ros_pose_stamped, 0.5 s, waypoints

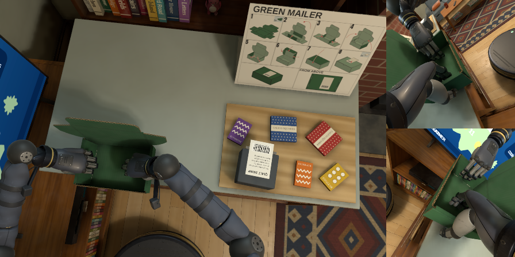R 506 53 179, 0 -5 -100, 3 100 -5, 70, tips 15 5 124, 20 88 125, 4 92 125, -12 89 122, -27 90 109. L 498 252 191, 0 0 -100, -3 100 0, 21, tips 16 -34 123, 21 -69 126, 4 -70 126, -13 -70 122, -28 -67 109. Base. Camera 431 -126 1214, 24 3 -97, 11 -99 0
right_pose: {position: {x: 0.5065, y: 0.0527, z: 0.1791}, orientation: {x: 0.016, y: 1.000, z: -0.026, w: 0.002}}
right_gripper: {position: 0.0700}
right_thumb: {thumb_x: 0.0150, thumb_y: 0.0049, thumb_z: 0.1245}
right_index: {index_x: 0.0205, index_y: 0.0878, index_z: 0.1251}
right_middle: {middle_x: 0.0041, middle_y: 0.0919, middle_z: 0.1247}
right_ring: {ring_x: -0.0123, ring_y: 0.0887, ring_z: 0.1217}
right_little: {little_x: -0.0272, little_y: 0.0897, little_z: 0.1090}
left_pose: {position: {x: 0.4982, y: 0.2525, z: 0.1905}, orientation: {x: 0.016, y: -1.000, z: 0.000, w: 0.001}}
left_gripper: {position: 0.0205}
left_thumb: {thumb_x: 0.0155, thumb_y: -0.0344, thumb_z: 0.1228}
left_index: {index_x: 0.0205, index_y: -0.0693, index_z: 0.1257}
left_middle: {middle_x: 0.0037, middle_y: -0.0704, middle_z: 0.1256}
left_ring: {ring_x: -0.0128, ring_y: -0.0700, ring_z: 0.1217}
left_little: {little_x: -0.0280, little_y: -0.0667, little_z: 0.1095}
base: {forward: 0.0000, left: 0.0000, turn_left: 0.000}

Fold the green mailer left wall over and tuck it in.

right_pose: {position: {x: 0.5050, y: 0.0476, z: 0.1654}, orientation: {x: 0.016, y: 0.999, z: -0.049, w: -0.004}}
right_gripper: {position: 0.0677}
right_thumb: {thumb_x: 0.0151, thumb_y: 0.0053, thumb_z: 0.1244}
right_index: {index_x: 0.0226, index_y: 0.0897, index_z: 0.1257}
right_middle: {middle_x: 0.0042, middle_y: 0.0837, middle_z: 0.1262}
right_ring: {ring_x: -0.0122, ring_y: 0.0881, ring_z: 0.1215}
right_little: {little_x: -0.0269, little_y: 0.0903, little_z: 0.1087}
left_pose: {position: {x: 0.5000, y: 0.2558, z: 0.1934}, orientation: {x: 0.017, y: -1.000, z: 0.001, w: 0.001}}
left_gripper: {position: 0.0000}
left_thumb: {thumb_x: 0.0183, thumb_y: -0.0578, thumb_z: 0.1137}
left_index: {index_x: 0.0201, index_y: -0.0509, index_z: 0.1206}
left_middle: {middle_x: 0.0042, middle_y: -0.0594, middle_z: 0.1226}
left_ring: {ring_x: -0.0118, ring_y: -0.0660, ring_z: 0.1207}
left_little: {little_x: -0.0282, little_y: -0.0625, little_z: 0.1085}
